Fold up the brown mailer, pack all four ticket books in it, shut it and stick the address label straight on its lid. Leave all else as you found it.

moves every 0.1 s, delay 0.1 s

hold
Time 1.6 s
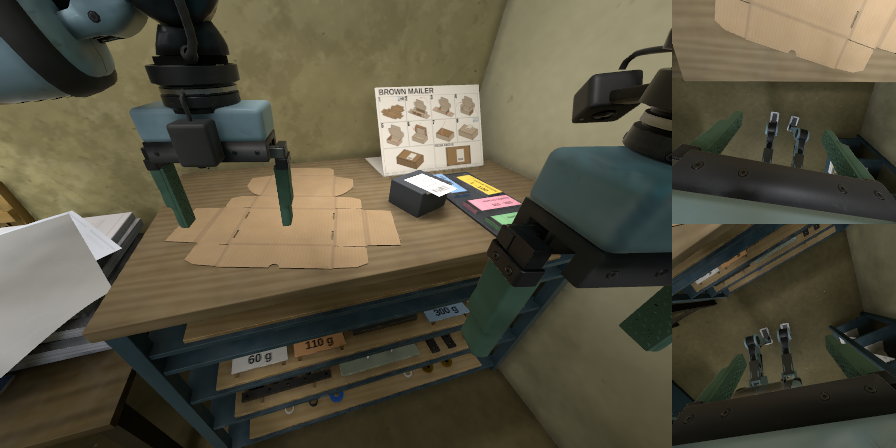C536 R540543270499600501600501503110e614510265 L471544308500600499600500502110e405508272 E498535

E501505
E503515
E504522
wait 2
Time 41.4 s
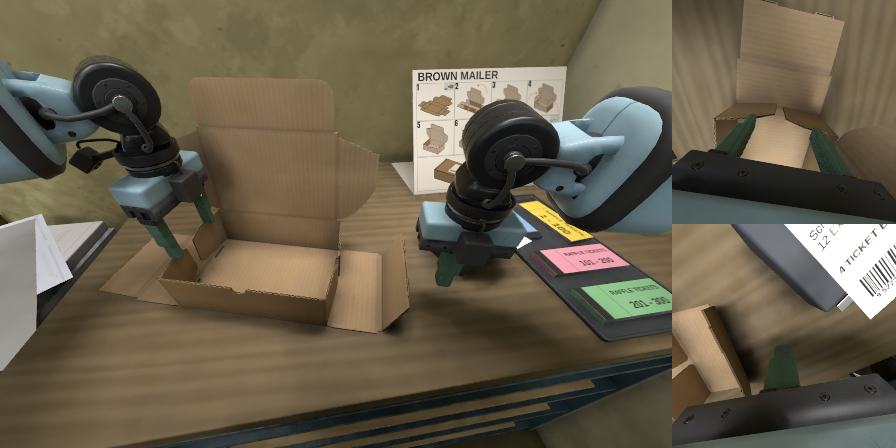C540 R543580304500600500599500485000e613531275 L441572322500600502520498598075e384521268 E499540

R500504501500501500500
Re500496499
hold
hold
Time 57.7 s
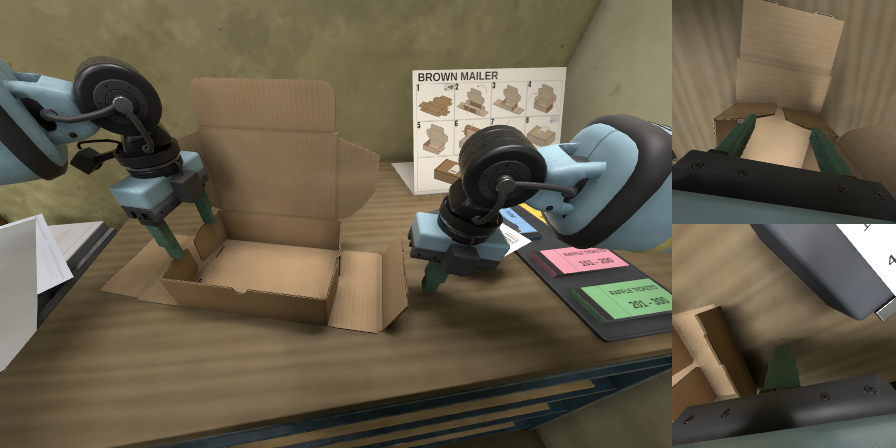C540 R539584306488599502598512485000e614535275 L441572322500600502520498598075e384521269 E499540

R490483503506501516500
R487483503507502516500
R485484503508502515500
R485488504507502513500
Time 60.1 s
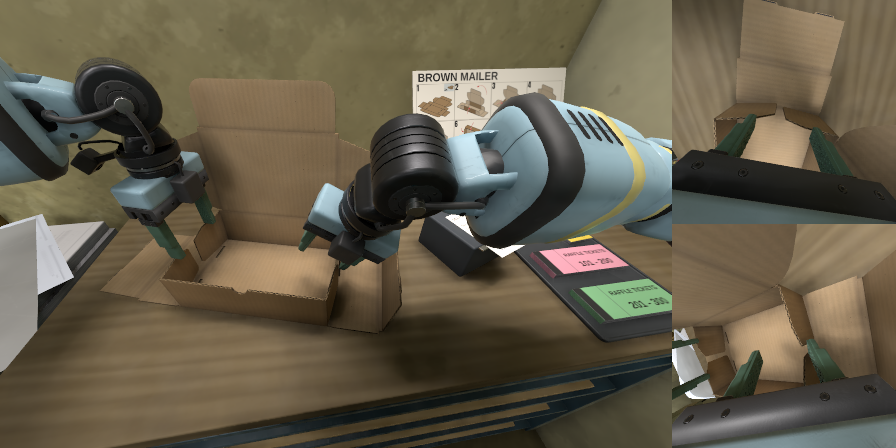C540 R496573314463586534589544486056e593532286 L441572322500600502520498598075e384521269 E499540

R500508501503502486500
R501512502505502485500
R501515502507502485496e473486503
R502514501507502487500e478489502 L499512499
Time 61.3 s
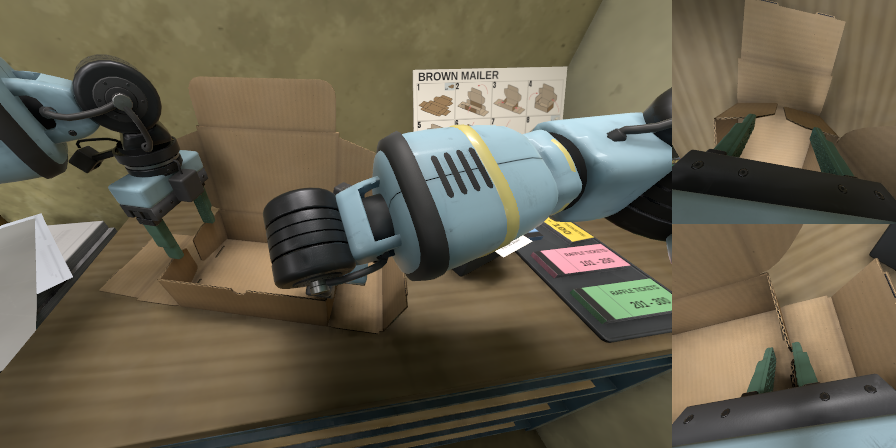C540 R500584314508585553599500485018e570521289 L441572322500600501520499598076e385521268 E499540

R503497503500500501483
R501496502
R500496501500500500500
R500497501
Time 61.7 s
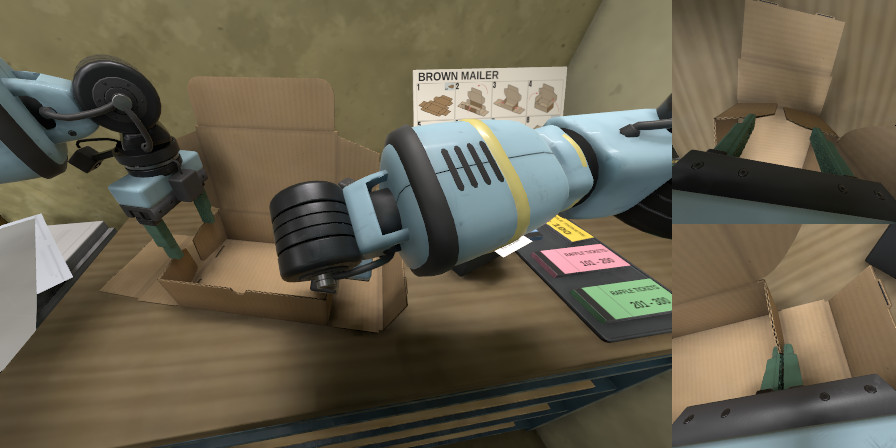C540 R501582314508585553599500485003e572521289 L441572322500600501520499598076e385521268 E499540

hold
hold
R500496499500500501524 L500508500
R499490496499500501500 L500510500
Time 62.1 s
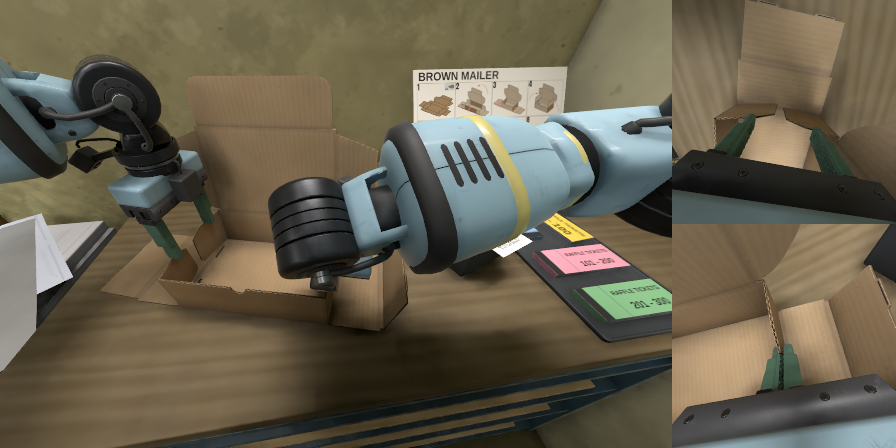C540 R501582314508585553599499485003e571520289 L441572322500600501520499598076e385521268 E499540

R498480490496500501500 L499512500
R499470487492500501500 L499514500
R504461485488500502500
R512461485486500502500
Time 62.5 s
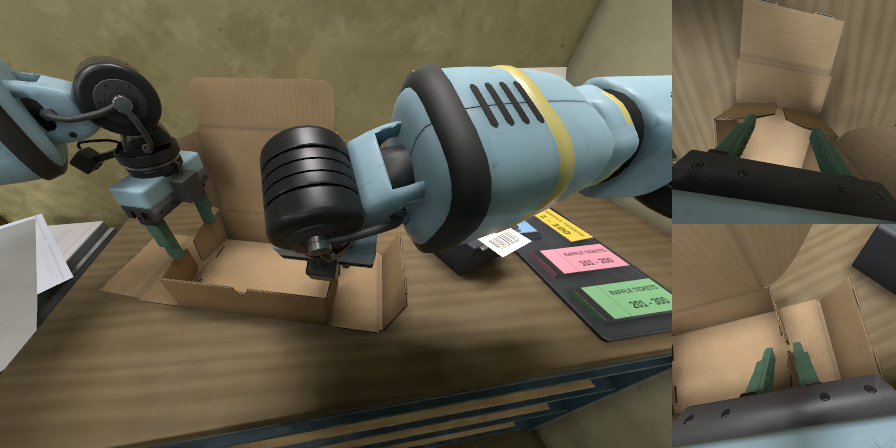C540 R501571310507589546599500485027e573517287 L441572322500600502520498598075e384522269 E499540

R529473490485500502500
R544488497486500502474e545502490
R551502501486500502500
R551511501486500501500
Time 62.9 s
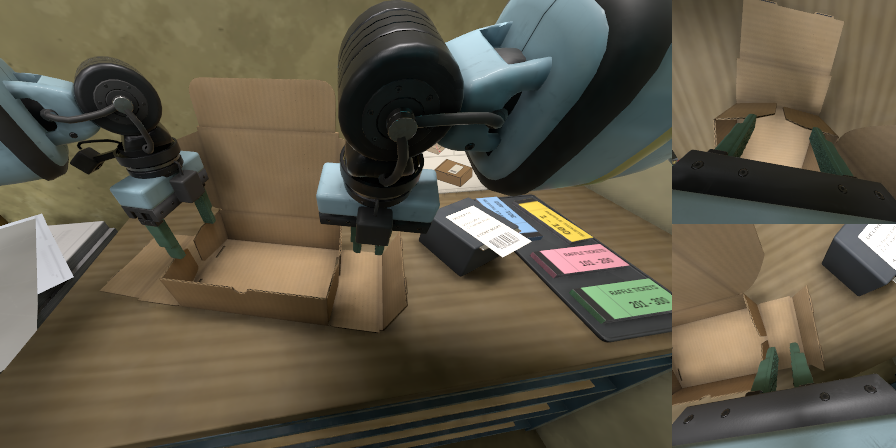C540 R515561306503596527599501485011e586514284 L441572322500600502520498598075e384522269 E499540

R548521501486500501500
R545526501487500501500
R540532501488500501500
R534535502490501501500e527522488
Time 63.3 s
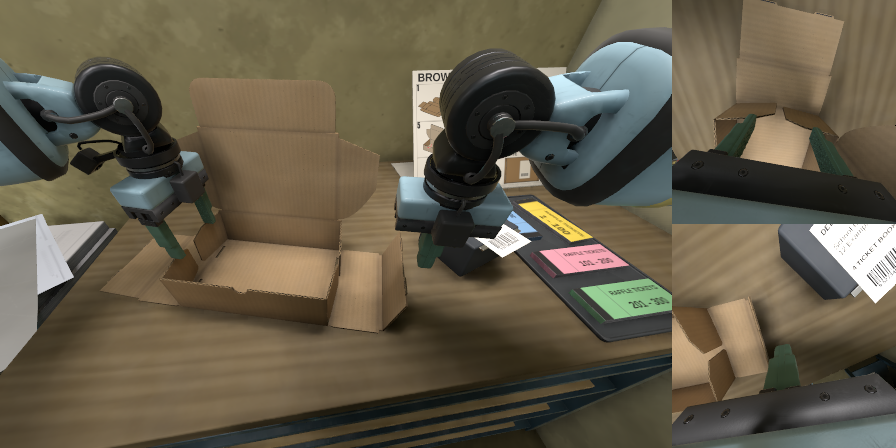C540 R536570305501600507599500486000e605524278 L441572322500600502520498598075e384522269 E499540

R520531502494501501500e516514492
R507522501e507509497
R501511501
hold
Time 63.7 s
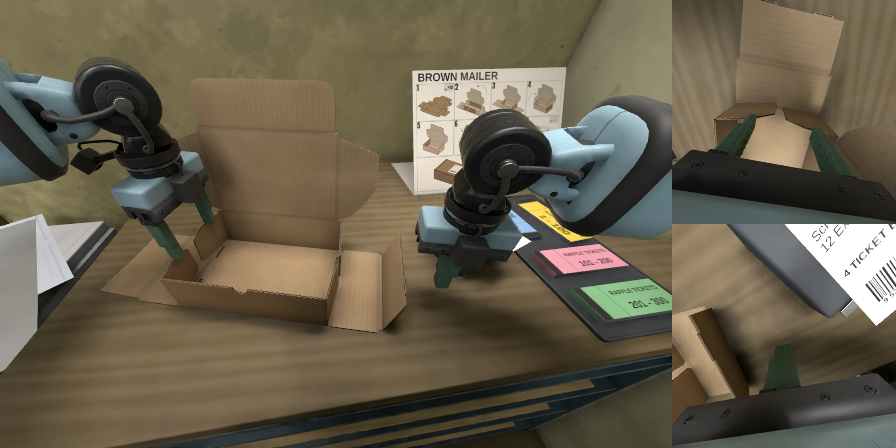C540 R543582305500600500599500485000e613531275 L441572322500600502520498598075e384522269 E499540

hold
hold
R498511501
R497520502
R497519502
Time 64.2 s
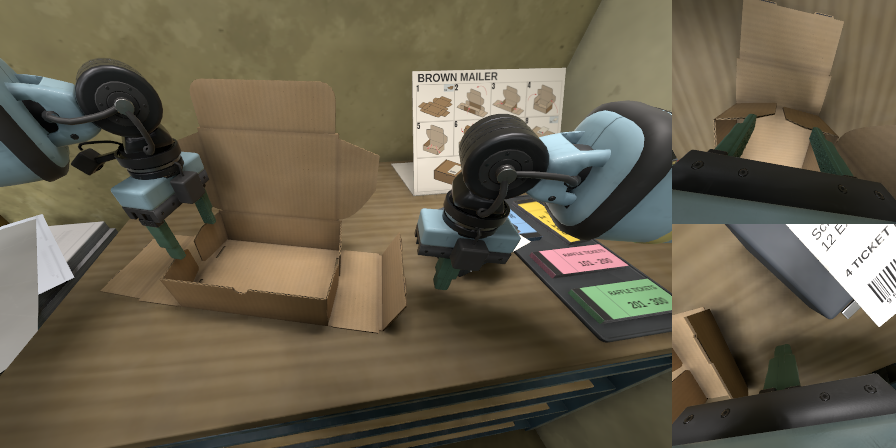C540 R543584305500600500599500485000e613532275 L441572322500600502520498598075e384522269 E499540

R496512502
R493507502
R491502502
R492495502500499503500
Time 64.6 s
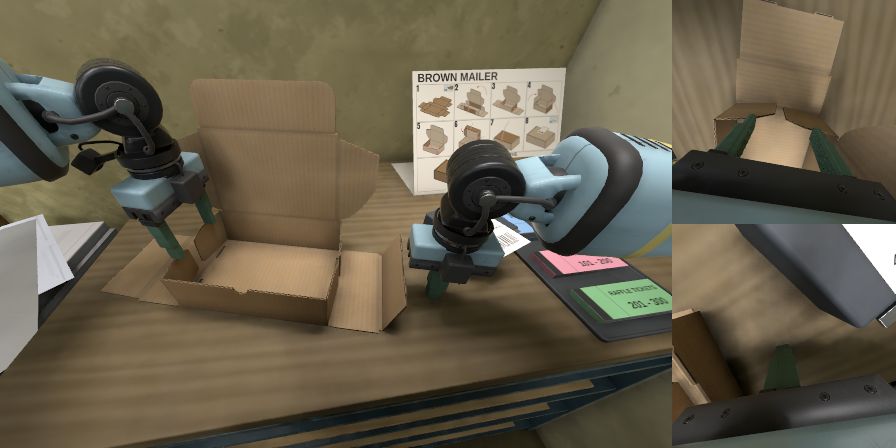C540 R542590306500600500599500485000e612535276 L441572322500600502520498598075e384522269 E499540

R496489502501499506500
R497485502502500511500
R495483502502500514500
R493484502503501516500
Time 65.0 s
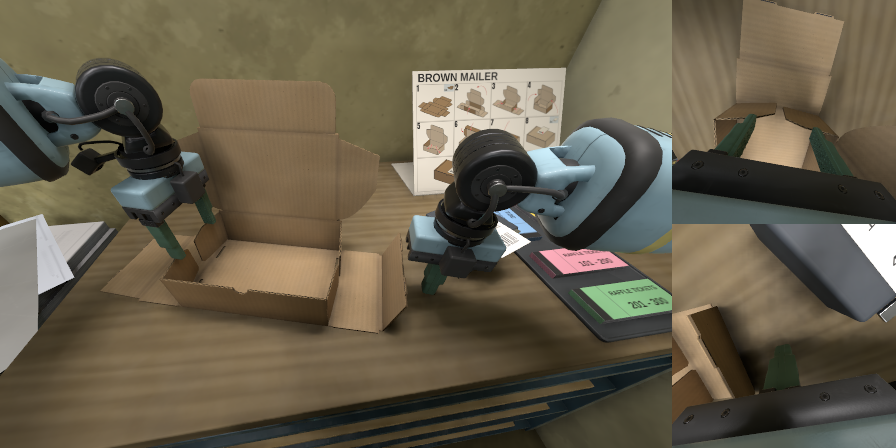C540 R539585306491600502599509486000e614535275 L441572322500600502520498598075e384522269 E499540

R490484502506501516500
R487484503507501515500
R486484504508502515500
R486488505507502513500e509500491
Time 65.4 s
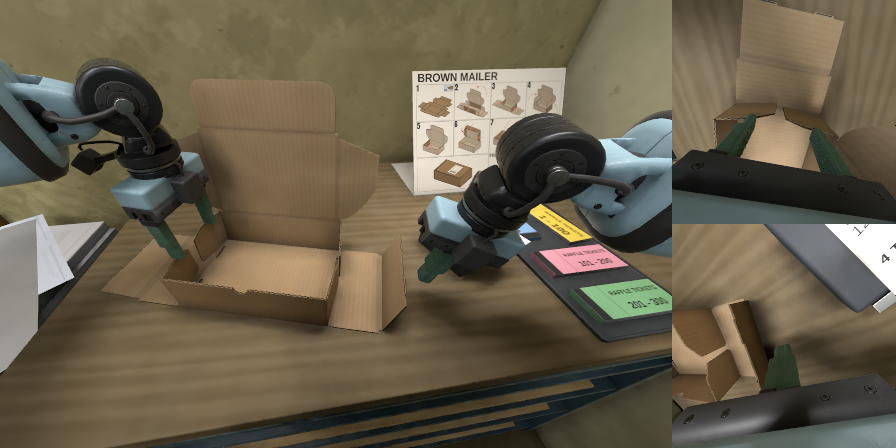C540 R535578307468594510593533486000e621537269 L441572322500600502520498598075e384522269 E499540

R486492505505502511520e505502495
R486493506504502510500e503503497
R486494506504502510500
R486495505504502510500
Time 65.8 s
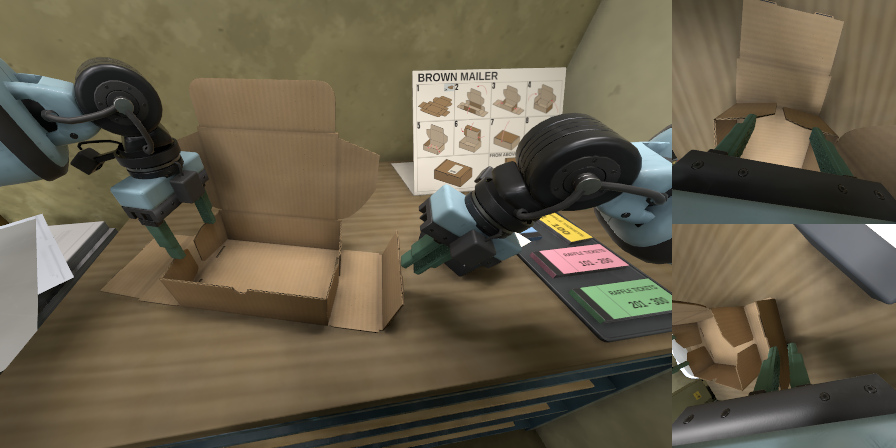C540 R529573308453586520586550487020e624538267 L441572322500600502520498598075e384522269 E499540

R487497503503501510525
R487497503503501511500
R485498504503501511500
R479498505503502508500
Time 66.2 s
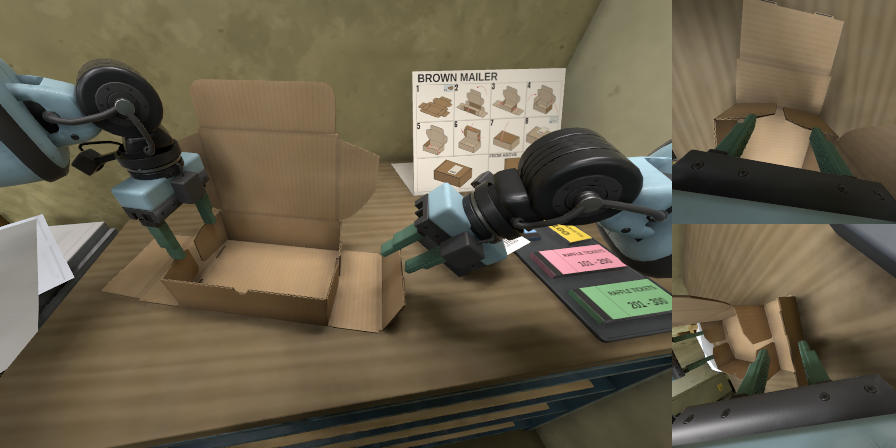C540 R524571310441577525577563489045e625541265 L441573322500600502520498598075e384522269 E499540

R471500505502502505522
R466503505502501504500
R465505506502501502522
R466503506501502497500e469494525
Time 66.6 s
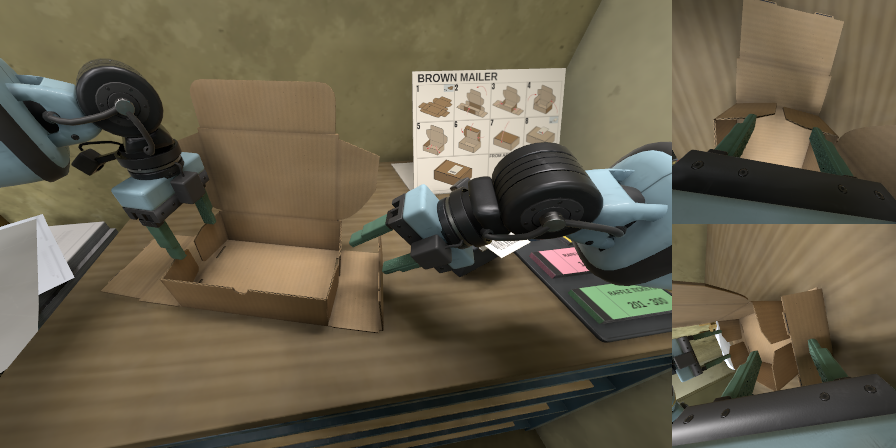C540 R512571311435570530570570490067e620544271 L441573322500600502520498598075e384522269 E499540

R468501506501502492495e463485526
R476502504501502489500e466482521
R485503503500502487481
R490504503500501486500
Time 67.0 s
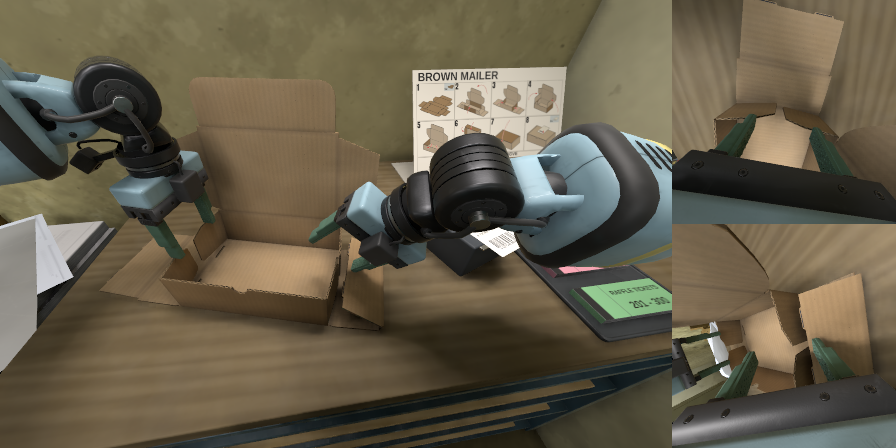C540 R500571313443575532577563489076e606538281 L441572322500600502520498598075e384521269 E499540

R491504502500501486500
R494505502501502486500
R498506502502502486493
R499508502502502487500
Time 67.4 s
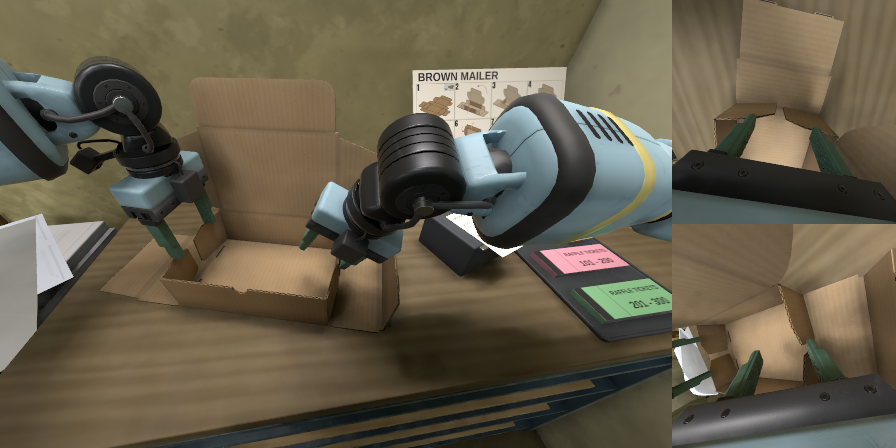C540 R496573314460585534588546487062e593531286 L441572322500600502520498598075e384522269 E499540

R499509501503502487500
R500512501505502485500
R501515501507503484496
R502514501507502487500 L499512499
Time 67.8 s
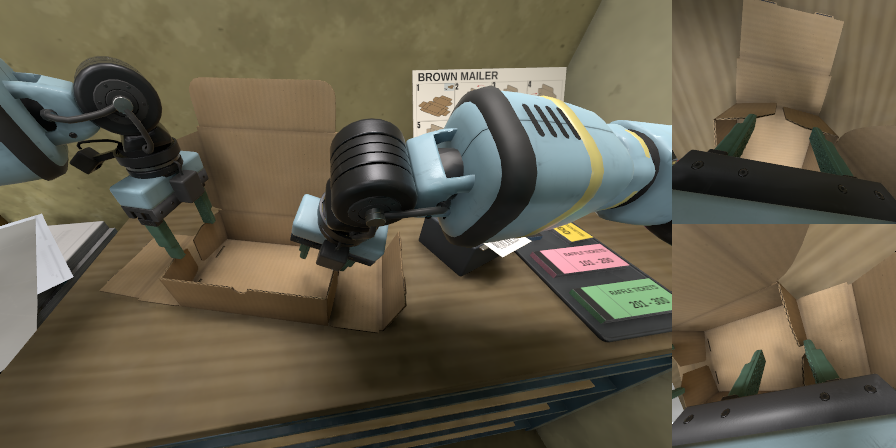C540 R496576314480590539595528486055e583526288 L441572322500600502520498598075e384522269 E499540

R503510501506501490487 L499510499
R504508500505501491500 L499507499
R504508500504501491500 L499506500
R504508500505501490500 L499505500
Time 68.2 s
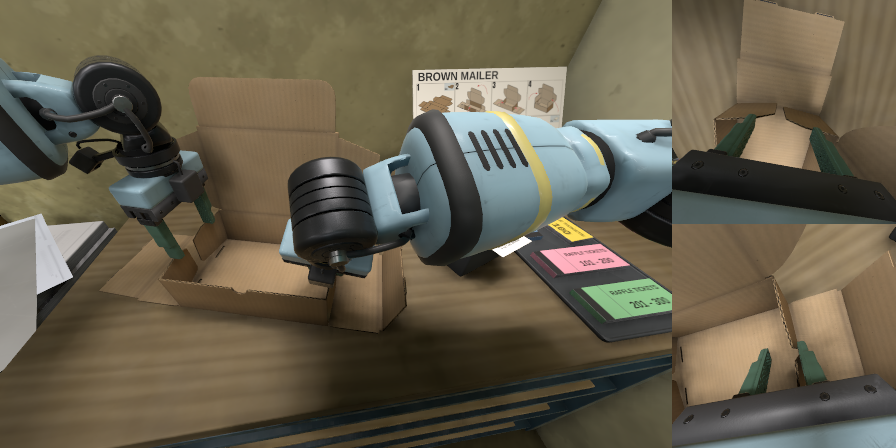C540 R497581314496588547598512486038e575524289 L441572322500600501520499598076e384521268 E499540

R506507500505501490487
R506504501503500493500
R505500503501500497493
R504498503500500500500
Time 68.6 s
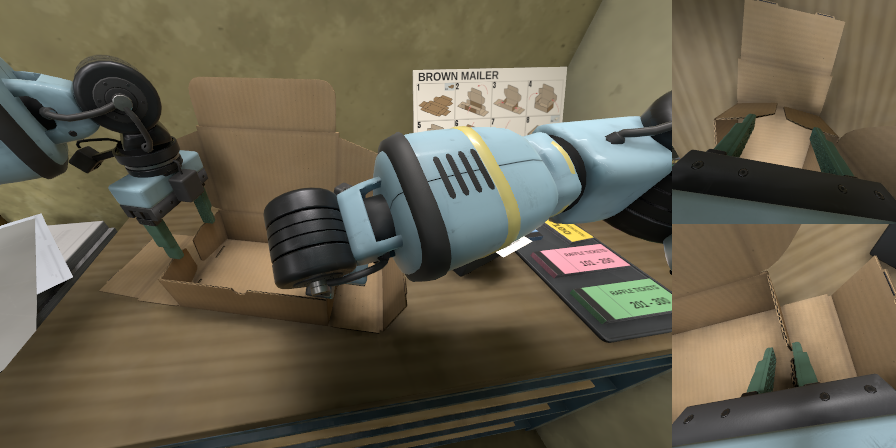C540 R500584313508585553599500485025e570522289 L441572322500600501520499598076e385521268 E499540

R503497503500500500482
R501496502
R500496501
hold
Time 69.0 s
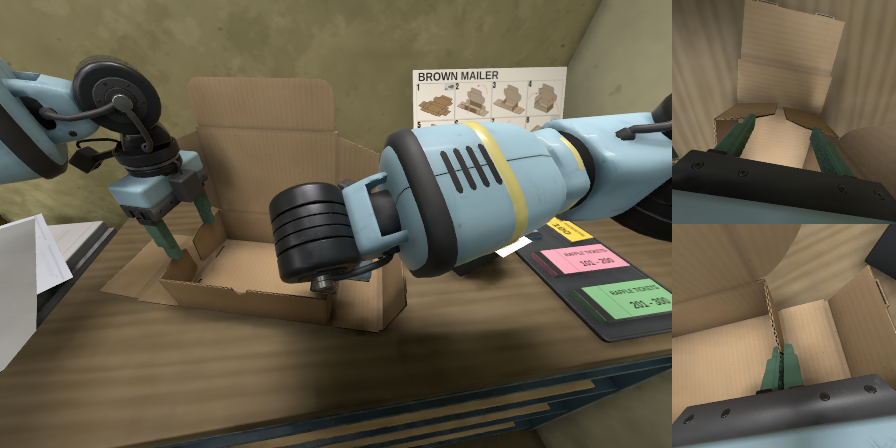C540 R501582314508585553599500485003e572522289 L441572322500600501520499598076e385521268 E499540

R500499501
hold
R500500501500500501500
hold
R500499500500500501524 L500506500
R499496499 L500508500
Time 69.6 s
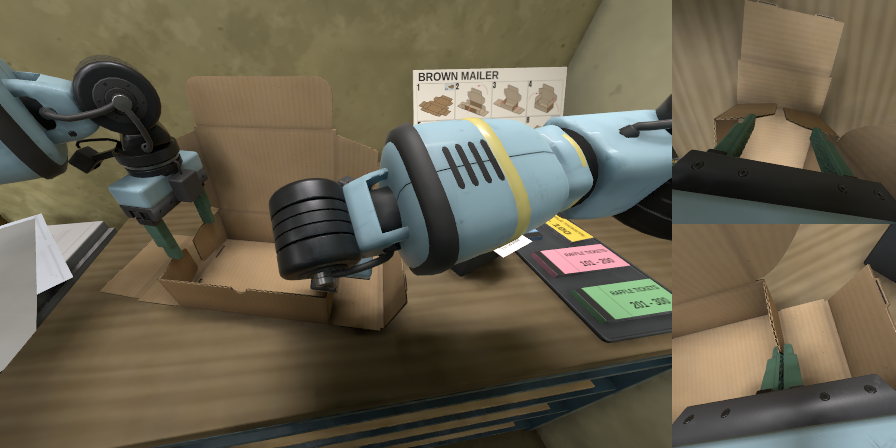C540 R501582314508585553599499485003e572521289 L441572322500600501520499598076e385521268 E499540

R499491496499500501500 L500510500
R498480491495500501500e502488496 L499512500
R499469486492500501500e504483494 L499514500
R504461484489500502500e510481492
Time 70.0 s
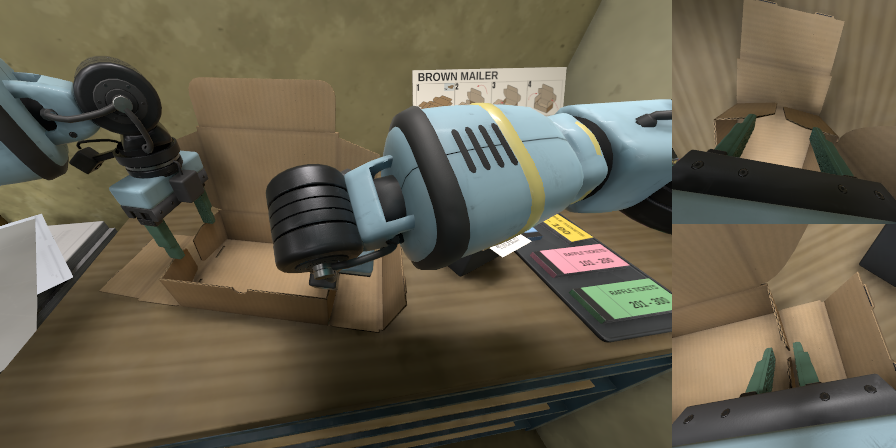C540 R501577312507586550599500485027e572519288 L441572322500600502520498598075e384522269 E499540

R512462485486500502500
R529473491485500502500
R544488497485500502474
R551502501486500502500
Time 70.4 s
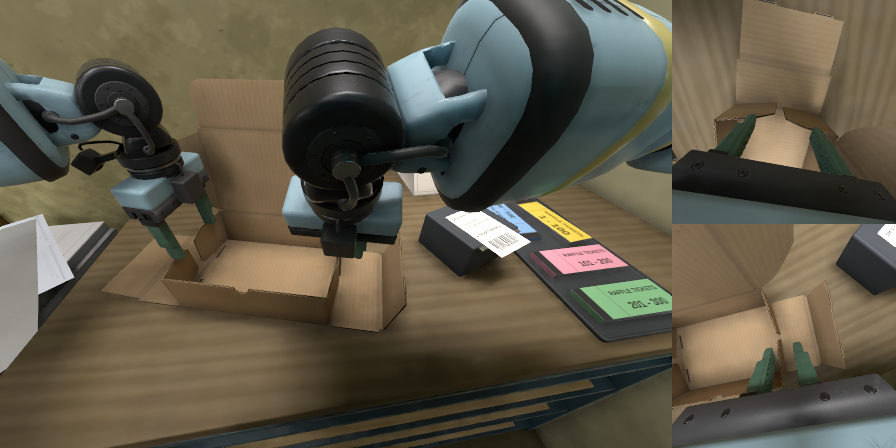C540 R507562306505594534599500485027e581513285 L441572322500600502520498598075e385522269 E499540

R551512501486500501500
R548520501486500501500e543520487
R544526501487500501500e539521486
R540532502488500501500e533523487
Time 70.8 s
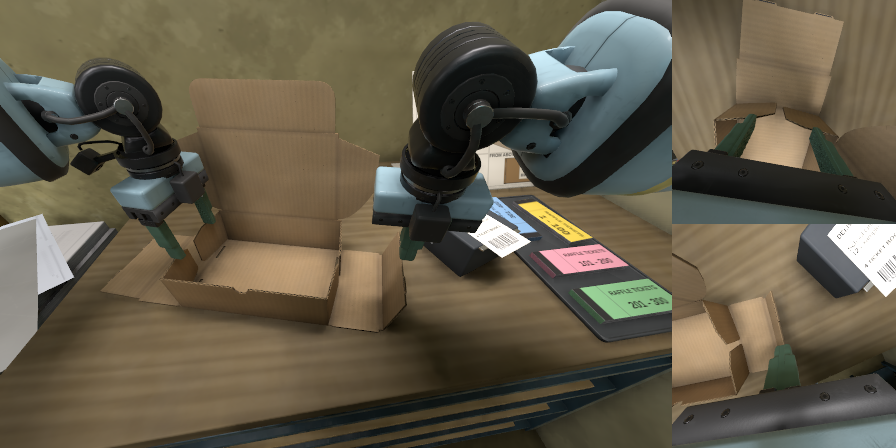C540 R529566306502599514599500486000e601521280 L441572322500600502520498598075e384522269 E499540

R534535502490501501500
R520530501494501501500
R507522501498500500500
R501512502
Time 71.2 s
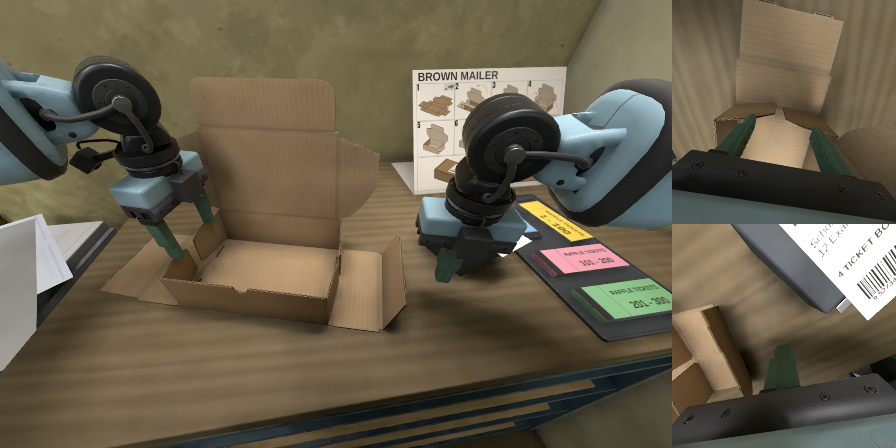C540 R543579305499600500599501485000e613530275 L441572322500600502520498598075e384522269 E499540

hold
hold
R499510501
R498520501
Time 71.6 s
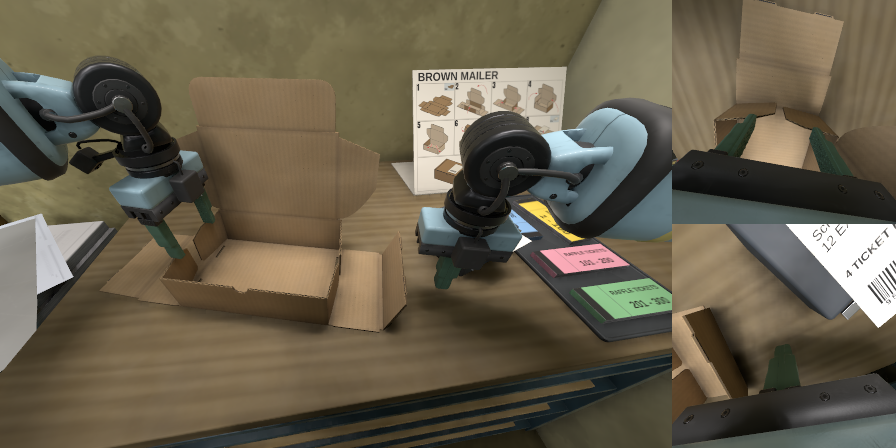C540 R544582305500600500599500485000e613532275 L441572322500600502520498598075e384522269 E499540

R497519502
R495512502
R493507502
R491503502
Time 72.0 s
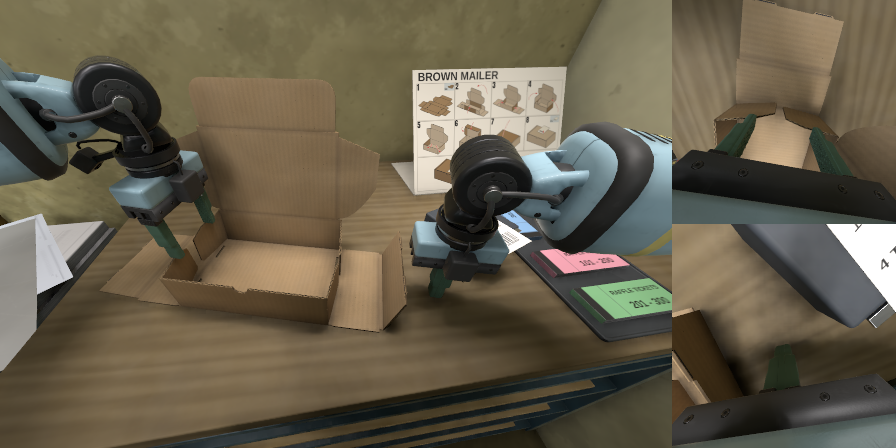C540 R542588306500600500599500485000e612535276 L441572322500600502520498598075e384522269 E499540

R492495503500500503500
R495489502501500506500
R497485502502500511500
R495483502502499515500
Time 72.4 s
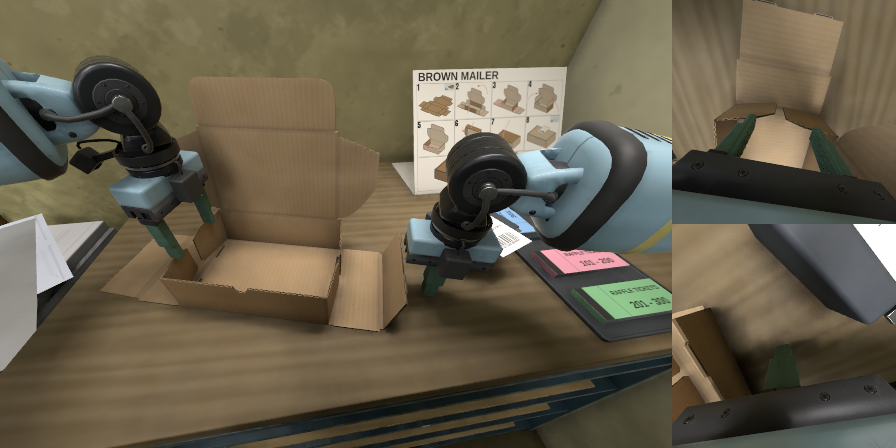C540 R540587306496600501599504485000e612535276 L441572322500600502520498598075e384522269 E499540

R492483502503500516500e519501485
R490484502505501515500
R487484503507502515500
R486484503508502515500
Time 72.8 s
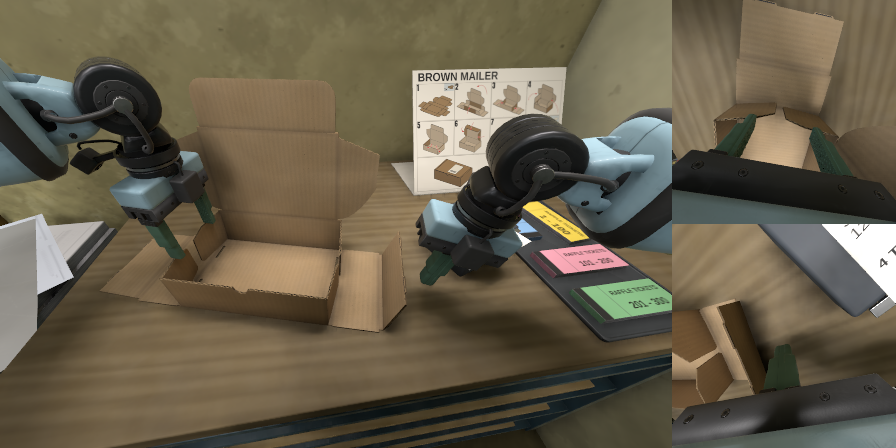C540 R537579306474596507595527486000e619536270 L441572322500600502520498598075e384522269 E499540

R486488504507502513500
R486492506505502511520
R486494506504502510500
R486494506504501510500
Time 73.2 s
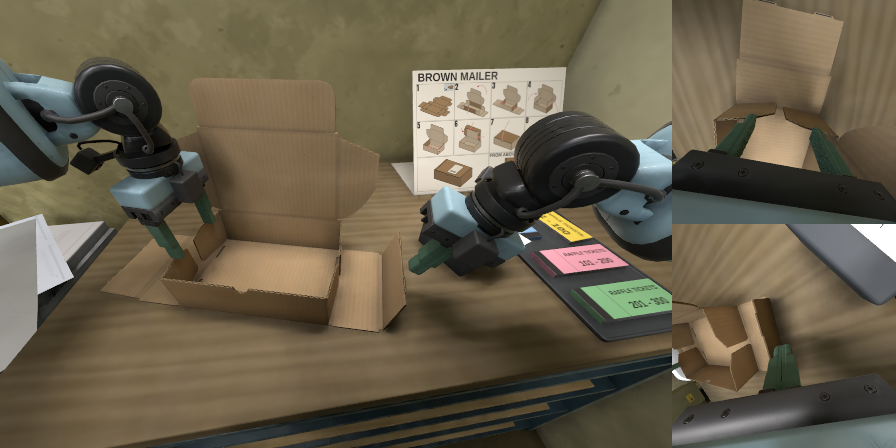C540 R531574308456588518588546487006e623538267 L441572322500600502520498598075e384522269 E499540

R487495505504501510500
R487496504503502511525
R486497503503502511500
R485498503503501510500
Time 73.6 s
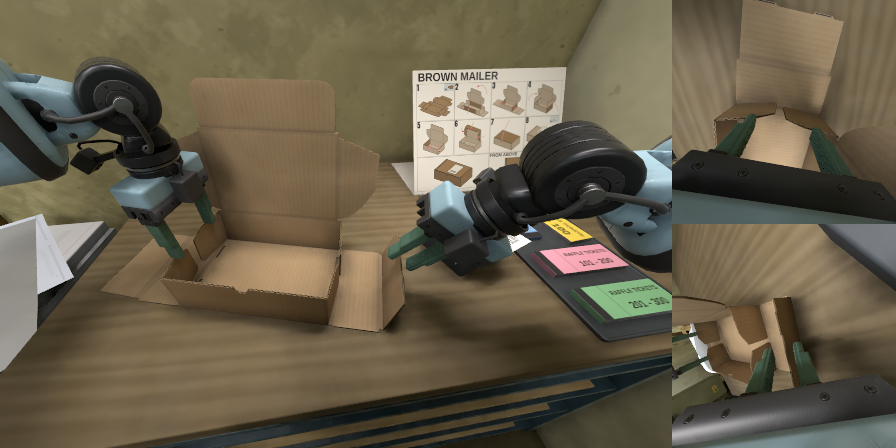C540 R525571309444579524579560488034e625541266 L441572322500600502520498598075e384522269 E499540

R479499504503501508500e495501505
R471500505503501506522e488501513
R466502506502502504500e481501519
R465504506501502502522
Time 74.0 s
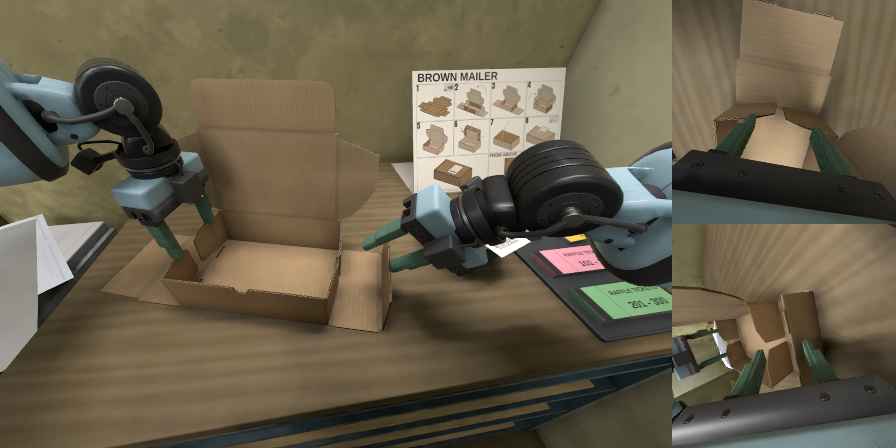C540 R516570311435570529571570490059e622542268 L441572322500600502520498598075e384522269 E499540

R465503506501502497500
R468503505501502492495
R476501504501501489500
R485503503500501487481
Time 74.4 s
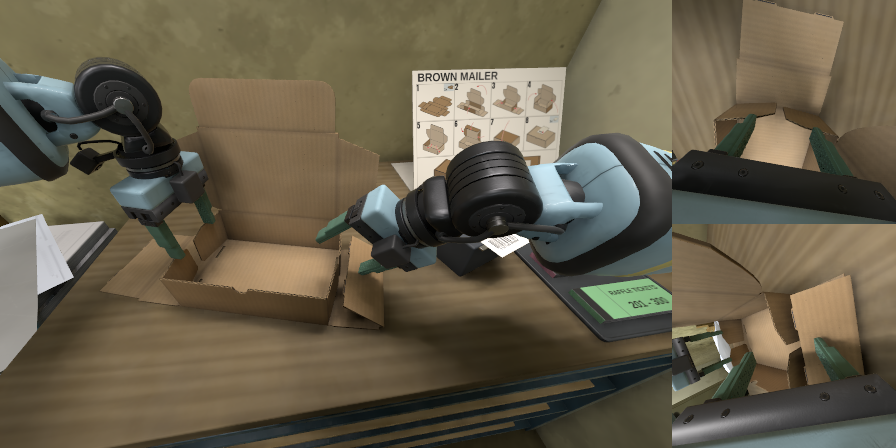C540 R502571313439573532574567489081e609541279 L441572322500600502520498598075e384522269 E499540

R490504503500502486500
R491504503500502486500
R494505502501502486500
R498507501502502486493
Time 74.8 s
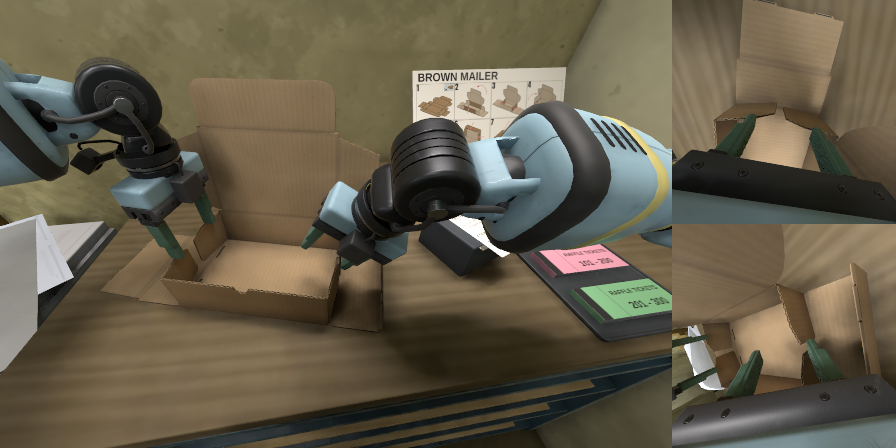C540 R497572314455583533585551488062e596534285 L441572322500600502520498598075e384522269 E499540

R500508501503502487500
R500509502503502486500
R500512502505502485500e476486504
R501514501507502485496e474486503
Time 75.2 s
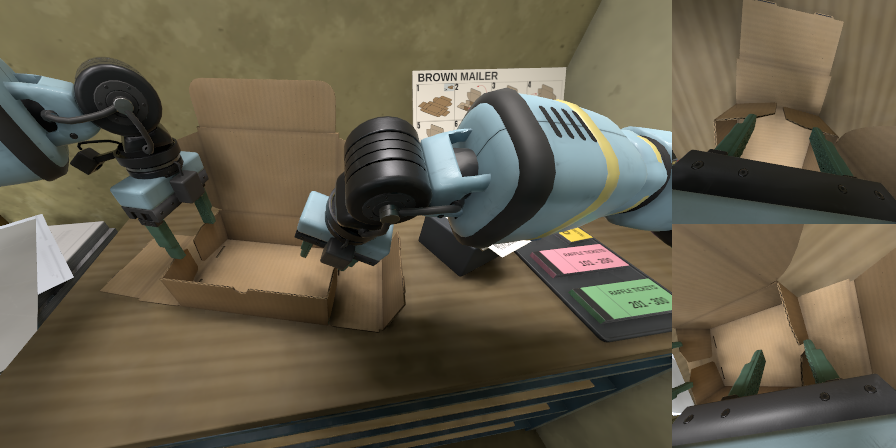C540 R496575314474589537594533486055e586528288 L441572322500600502520498598075e384522269 E499540

R502513501507502487500 L499512499
R503510501506502489487 L499509499
R503508501505501491500 L499507499e500500500
R503508500504501491500 L499506500e500500500
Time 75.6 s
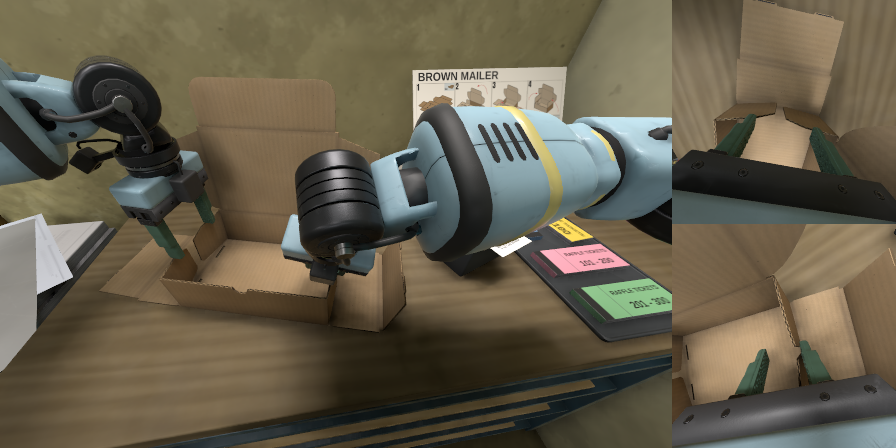C540 R497580314493589546598515486038e577523289 L441572322500600502520498598076e384522269 E499540

R505508500505501490500 L499505500
R506507500505500490486
R506504501503500493500
R505501502501500498493
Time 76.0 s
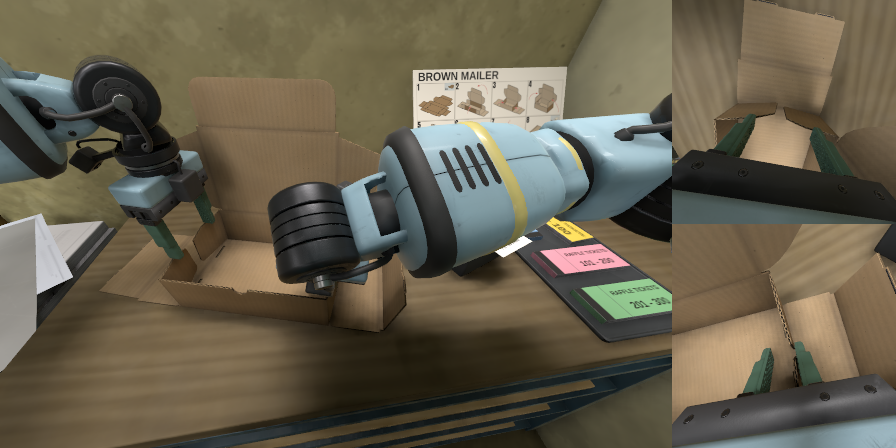C540 R499583313506585552599502486024e571522289 L441572322500600501520499598076e385521268 E499540

R504498503500500500500
R503497503500500500483
R501496503
R500496502
